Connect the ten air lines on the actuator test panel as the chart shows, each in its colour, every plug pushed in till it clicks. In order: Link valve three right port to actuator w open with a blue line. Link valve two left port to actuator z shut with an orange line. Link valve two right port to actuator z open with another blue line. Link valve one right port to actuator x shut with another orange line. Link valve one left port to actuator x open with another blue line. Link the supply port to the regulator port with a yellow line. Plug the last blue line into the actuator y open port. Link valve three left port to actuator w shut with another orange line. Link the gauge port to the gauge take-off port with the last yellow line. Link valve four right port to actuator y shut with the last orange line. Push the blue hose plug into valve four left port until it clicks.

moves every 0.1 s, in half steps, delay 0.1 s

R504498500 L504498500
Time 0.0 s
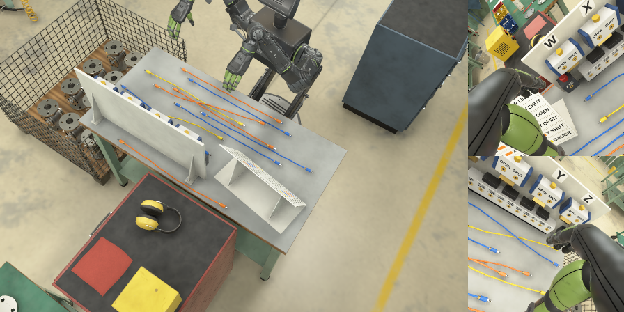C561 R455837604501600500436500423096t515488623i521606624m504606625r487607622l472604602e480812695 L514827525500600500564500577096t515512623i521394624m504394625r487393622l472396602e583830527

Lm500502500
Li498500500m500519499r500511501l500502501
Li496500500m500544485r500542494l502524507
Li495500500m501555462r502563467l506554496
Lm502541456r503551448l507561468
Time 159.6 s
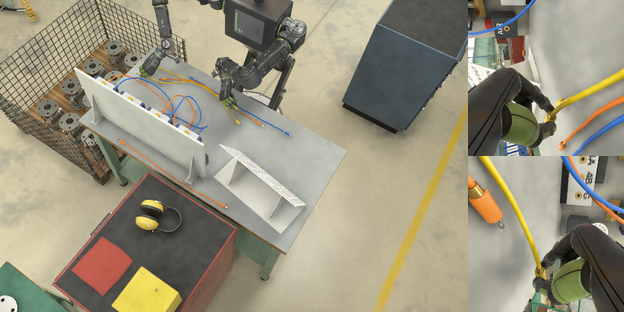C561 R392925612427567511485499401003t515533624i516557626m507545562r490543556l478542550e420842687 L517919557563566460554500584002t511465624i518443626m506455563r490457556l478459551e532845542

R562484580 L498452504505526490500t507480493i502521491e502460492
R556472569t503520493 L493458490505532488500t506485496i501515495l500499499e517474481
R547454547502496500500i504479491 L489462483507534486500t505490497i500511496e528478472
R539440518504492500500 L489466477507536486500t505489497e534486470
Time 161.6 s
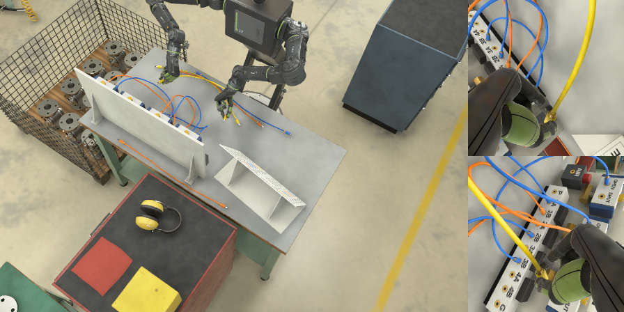C561 R430880562431567472557525421003t514533624i516557626m507545562r490543556l478542550e414835662 L505898525507563422585456472002t513465624i517442626m506455563r490457556l478458550e574813524

R552450423508472500500t505518493i500482492 L484500457505534488500e532514494
R554450423508470500500t505521492i496479490 L477500453505530490500e514510497
R557454421510472501500i503480491 L463502438504522494500e496510498
R555458421508474500500i503481492 L450508427502514496500e478524497
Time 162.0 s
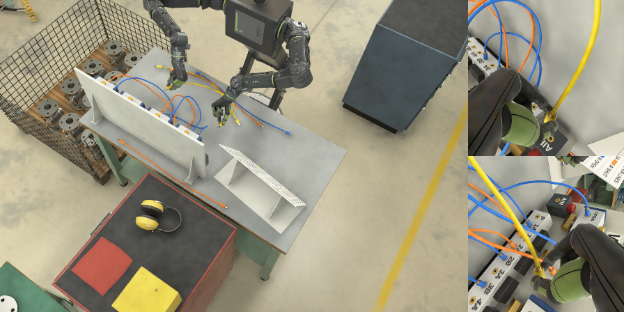C561 R442869545438569462572530437003t519533624i516557626m507545562r490543556l478542550e416828644 L500898515494565425573451452002t513465624i517442626m506455563r490457556l478458550e581815523

R553466417508476500500t500520492i501480491 L442516421
R549472421506480500500t503520493i497478490 L442520427
R542482430502488500500i504481492 L451520437
R531490446 L465518452
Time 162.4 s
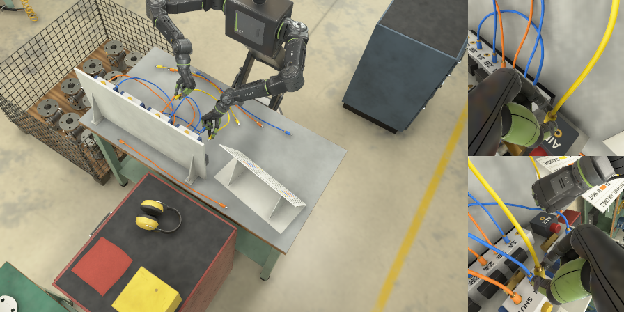C561 R453863527445571457581534451003t519533624i516557626m507545562r490543556l478542550e423823624 L488903498492566426570450448002t513465624i517442626m506455563r490457556l478458550e574820522

R520494467500498500500t500520493 L480512471
R511496485t499519493 L491506487
Rt499513496i499486495 L498500496t504480493
R500498502t500509497i498490496 Lt504486496i502516494
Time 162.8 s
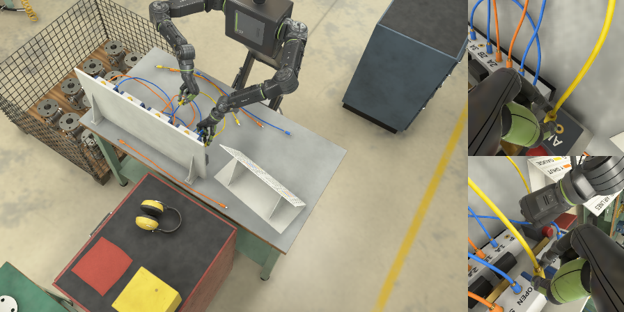C561 R457862520445571457581534453003t518533624i520557626m507545562r490543556l478542550e427823616 L484906492492566425570450448002t513465624i517442626m506455563r490457556l478458550e568825523

Lt503490497i501512496
hold
Ri501491497
hold
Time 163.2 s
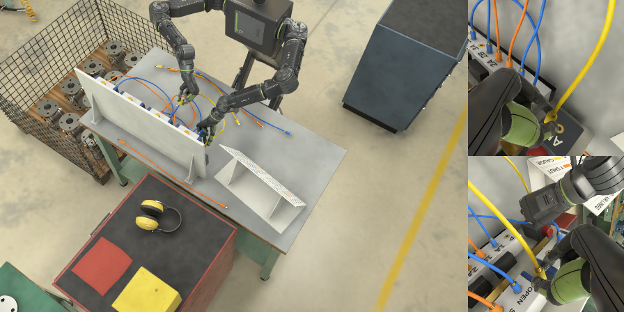C561 R457862520445571456581534453004t518532624i516557626m507545562r490543556l478542550e427823616 L484906492492566425570450448003t514466625i517442626m506455563r490457556l478458550e568825523

hold
R500498502
hold
hold
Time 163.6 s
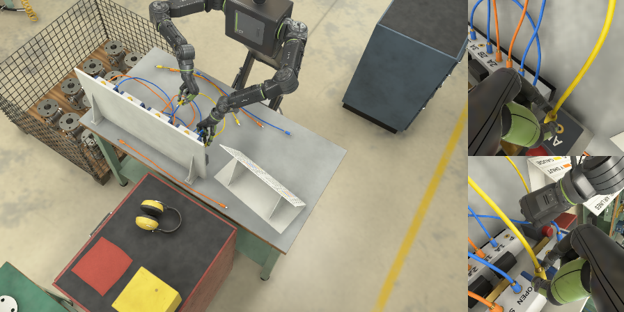C561 R457862520445571456581534453004t518533624i516558626m507545562r490543556l478542550e427823616 L484906492492566425570451448003t514467625i516442626m506455563r490457556l478458550e568825523

hold
hold
Rt500510497
hold
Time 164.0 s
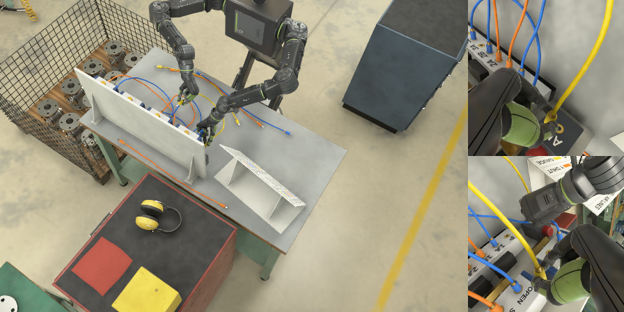C561 R456862520445571456581534453004t518533624i516558626m507545562r490543556l478542550e427823616 L484906492492566425570451449003t514467625i516442626m506455563r490457556l478458550e568825523

hold
hold
hold
hold
L502506498498498502500t503486496i502514495
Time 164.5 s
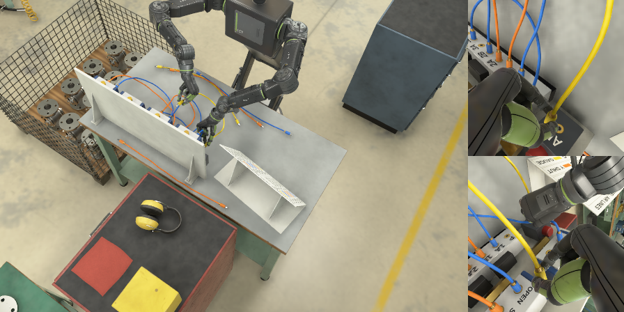C561 R456862520445571456581534453004t517533624i516558626m507545562r490543556l478542550e427823616 L484906492492566425570451448003t514467625i516442626m506455563r490457556l478458550e568825523

Rt499510498 L502516492496494502500i502515495
L503526488494492504500
L503528484494490504500
L501522484496492504500
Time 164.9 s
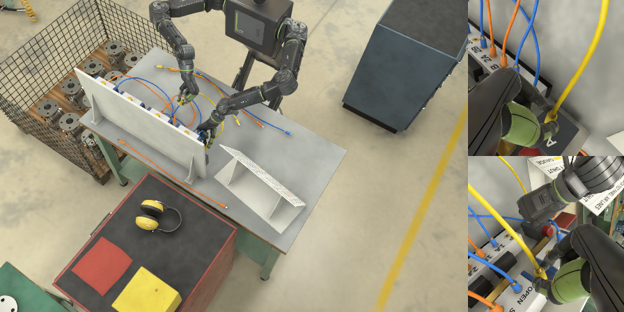C561 R456862520445571456581534453004t516533625i516558626m507545562r490543556l478542550e427823616 L484910490494563423573450453003t514466625i516442626m506455563r490457556l478458550e568827523

L497510488
L495504490e484506503
L495500490498500500500e482498505
L495498490e486504503
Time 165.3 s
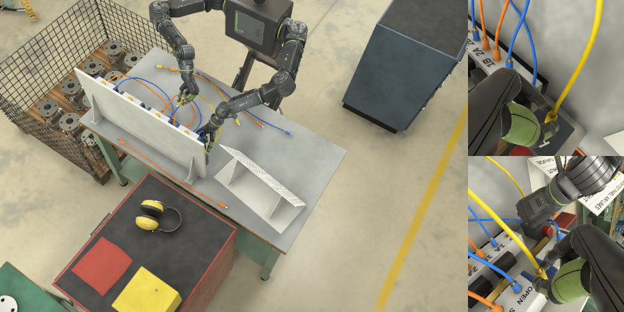C561 R457862520445571456581534453004t515533625i516558626m507545562r490543556l478542550e427823616 L483912486495562422575451456003t514467625i516442626m506455563r490457556l478458550e566830523

L496498494e490508501
L498496496t502483494i503518493
Lt502480493i503520492
Lt502477492i503523490
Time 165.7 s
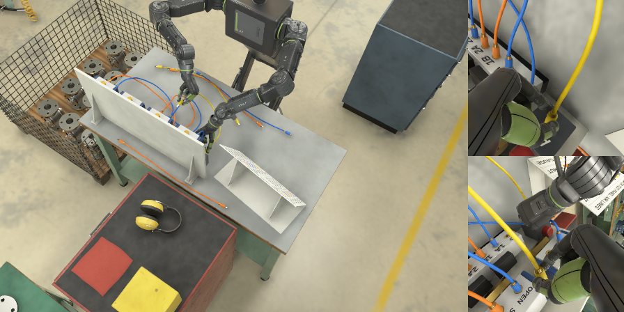C561 R457862520445571456581534453004t515533625i516558626m507545562r490543556l478542550e427823616 L482912485495561421575450456003t515466625i518442626m506455563r490457556l478458550e565830523

Lt503475490i503525488
Lt503473489i504528487
Lt503471488i505529486
hold
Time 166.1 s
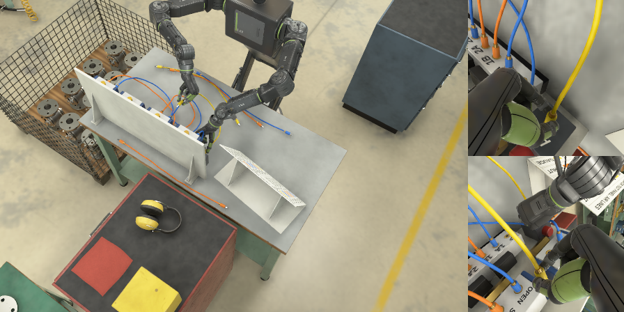C561 R456862520445571456581534453004t515533625i516558626m507545562r490543556l478542550e427823616 L482912485495561421575450456002t515466625i516443626m506455563r490457556l478458550e565830523

hold
hold
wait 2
L500496496t504468486i506531484
L498498494i506532484
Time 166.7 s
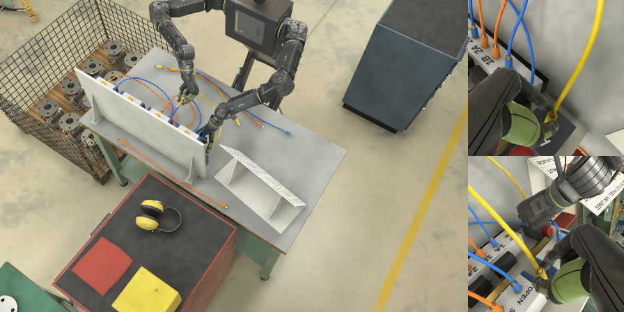C561 R457862520445571456581534453004t515533625i516558626m507545562r490543556l478542550e427823616 L482912485495561421575450456002t515466625i516443626m506455563r490457556l478458550e565830523

L495498488i506532483
L491496483
L489494481
L487496477
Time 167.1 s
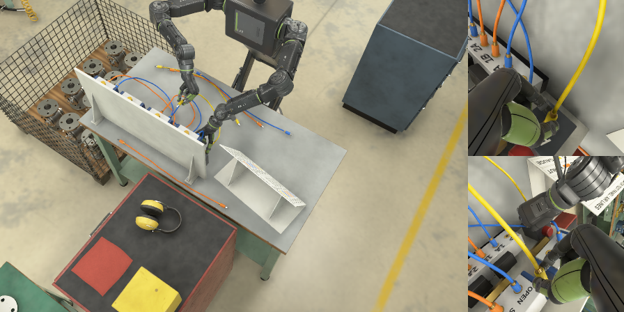C561 R457862520445571456581534453004t515533625i516558626m507545562r490543556l478542550e427823616 L481913484495562422575450456002t515466625i516443626m506455563r490457556l478458550e563831523

L489496479
hold
hold
L495496486
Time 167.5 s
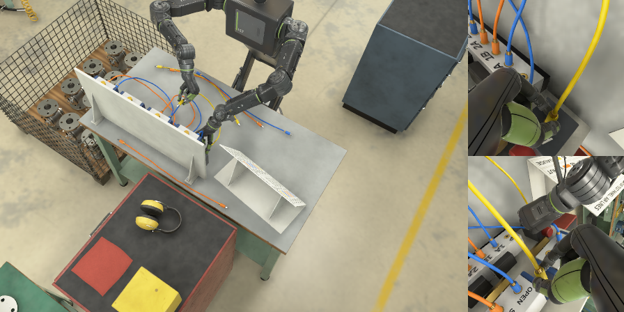C561 R457862520445571456581534453004t515533625i516558626m507545562r490543556l478542550e427823616 L481913483495562421575450456003t516467625i517444626m506455563r490457556l478458550e562832524

hold
hold
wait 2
L499496490t502468486i505529485
L500496494t502470488i505527487
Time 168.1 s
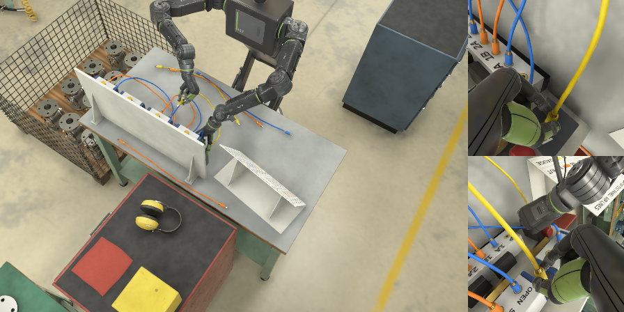C561 R457862520445571456581534453004t515533625i516558626m507545562r490543556l478542550e427823616 L481912483495561421575450456003t516467625i517444626m506455563r490457556l478458550e562832524

Re500498500 L504496500t502471488e510508497
R500498502 L506496502t502472489i505526488e516514495
L504496502i505526488e506506498
Lt503473489i505525488e502502500
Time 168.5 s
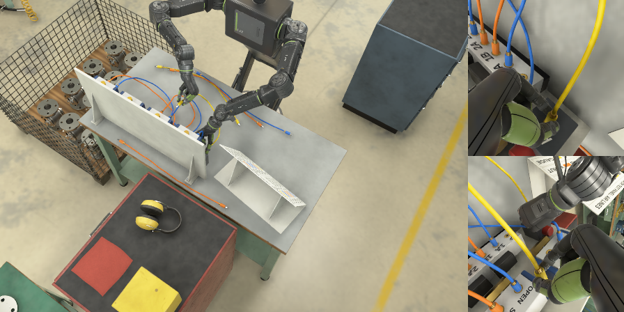C561 R456863520445571456581534453004t515533625i516558626m507545562r490543556l478542550e427823616 L481913483495561421575450456003t515467625i516443626m506455563r490457556l478458550e564833523

L502496502
hold
Lt503474490i505525489
hold
L502496500t503475491i505524490
L500496498t503476491i505523490
